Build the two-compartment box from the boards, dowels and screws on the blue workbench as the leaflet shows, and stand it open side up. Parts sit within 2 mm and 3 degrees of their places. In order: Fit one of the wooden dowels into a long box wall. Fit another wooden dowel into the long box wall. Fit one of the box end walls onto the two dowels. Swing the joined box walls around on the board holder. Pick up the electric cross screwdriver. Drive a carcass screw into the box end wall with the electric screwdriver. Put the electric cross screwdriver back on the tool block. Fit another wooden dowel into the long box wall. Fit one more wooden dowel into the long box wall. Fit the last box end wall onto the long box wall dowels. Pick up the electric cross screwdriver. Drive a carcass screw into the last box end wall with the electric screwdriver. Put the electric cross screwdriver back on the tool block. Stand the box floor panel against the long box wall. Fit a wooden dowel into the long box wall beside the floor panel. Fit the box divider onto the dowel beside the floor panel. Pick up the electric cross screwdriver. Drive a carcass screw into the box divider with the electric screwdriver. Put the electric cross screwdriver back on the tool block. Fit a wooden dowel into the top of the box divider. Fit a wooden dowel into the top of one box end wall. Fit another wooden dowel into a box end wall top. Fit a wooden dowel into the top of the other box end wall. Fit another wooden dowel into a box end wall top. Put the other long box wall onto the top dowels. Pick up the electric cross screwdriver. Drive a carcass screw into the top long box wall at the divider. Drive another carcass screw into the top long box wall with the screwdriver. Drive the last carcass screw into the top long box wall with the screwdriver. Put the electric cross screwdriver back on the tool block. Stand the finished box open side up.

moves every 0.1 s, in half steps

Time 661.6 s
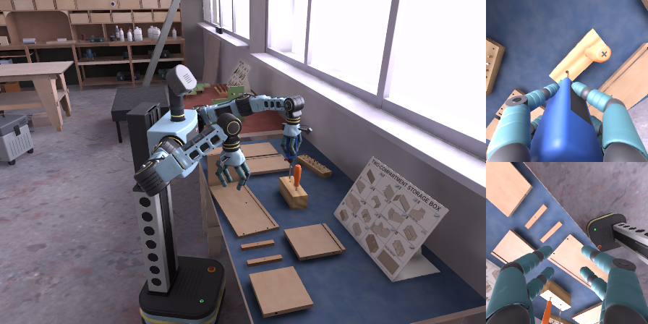C525 R491649530506600503412504547041t519472631i519528631m481528631r481472631e424632507 L553660625500600502445502417015t522513627i519482630m481484629r481516630e501621678

L498524504502504501500
L499532502
L499530502
L498530504500502500500
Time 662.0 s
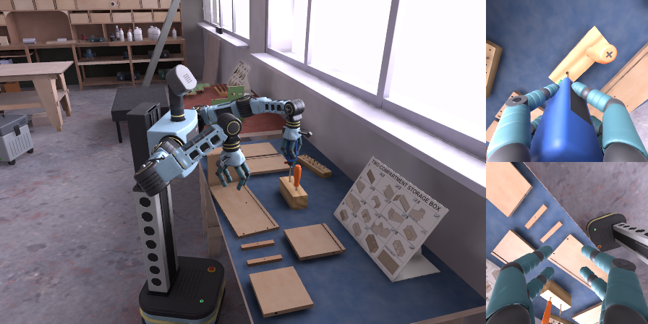C525 R491649530506600503412504547041t519472631i519528631m481528631r481472631e424632507 L553664625499600503443502418015t522513627i519482630m481484629r481516630e502623679

L496534503
L495544504
L496562503
L501576503
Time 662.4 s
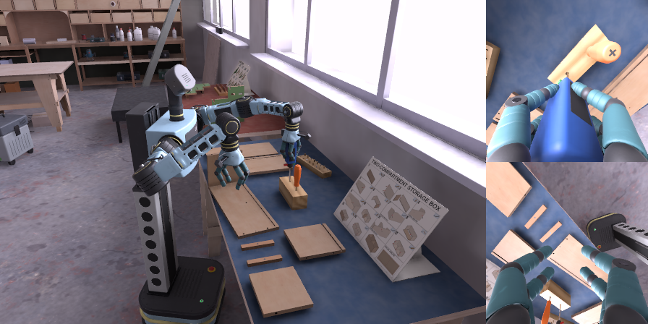C525 R489649531506600503412504547041t519472631i519528631m481528631r481472631e425631507 L552668625500600503443503418015t522513627i519482629m481484629r481516630e503625680

L506574501
L501538503
L494520503
L494510503499500497500
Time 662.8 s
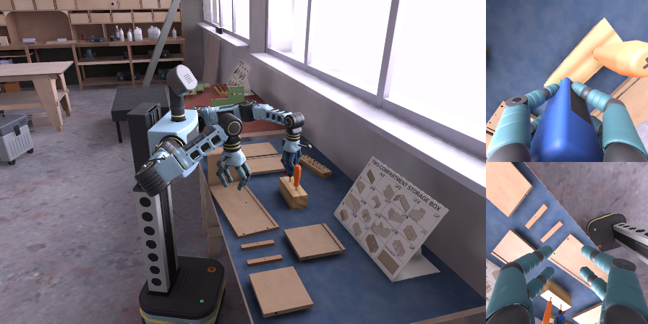C525 R491649530506600503412504547041t519472631i519528631m481528631r481472631e424632507 L553679625499600504443502418015t522513627i519482629m481484629r481516630e504630682

hold
hold
hold
hold
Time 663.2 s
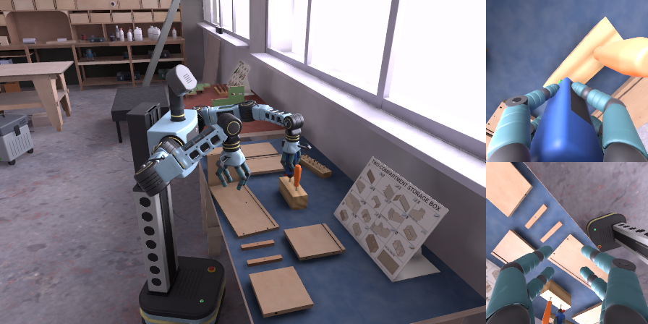C525 R491649530506600503412504547041t519472631i519528631m481528631r481472631e424632507 L553680625499600504443503418015t522513627i519482629m481484629r481516630e504630682

hold
L496500503t498479489i500535479m500533479r500466478
L498500504t500499500i500500501m500499500r500500499
Lt500502500i500498500m500498500r500502500
Lt499504500i500497500m500496500r500504500
Lt499511501i500490500m500489500r500511500
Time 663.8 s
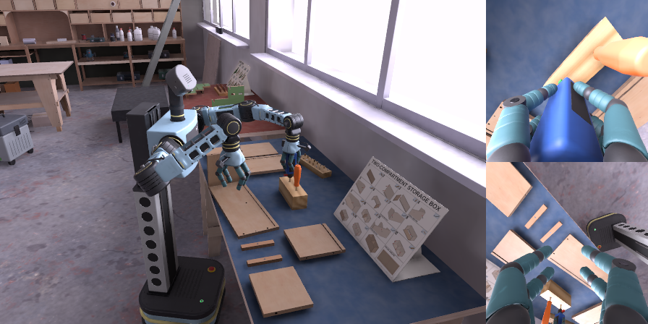C525 R491649530506600503412504547041t519472631i519528631m481528631r481472631e424632507 L553680625500600504443503418023t522517628i519478630m481480630r481520630e504630682

Lt497523502i500480500m500479500r500522500
Lt497523502i500481500m500479500
Lt497512502i500490501m500489501r500511501
Lt498502501i500498501m500497501r500503501
